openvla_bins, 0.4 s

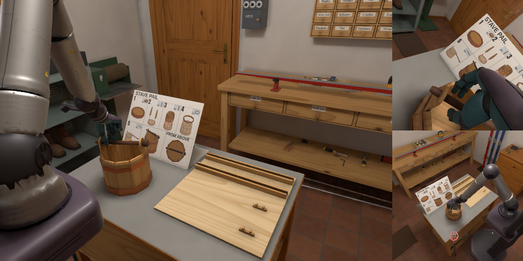R -338 37 994, 1 89 46, 12 -46 88, 28, tips 15 25 124, 24 68 126, 6 68 125, -10 41 65, -21 40 58. Base. Camera 669, -3 -89 -46

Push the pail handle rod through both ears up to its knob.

128 112 119 128 128 128 103 128 123 128 128 133 127 128 133 128 128 128 128 128 128 129 128 128 128
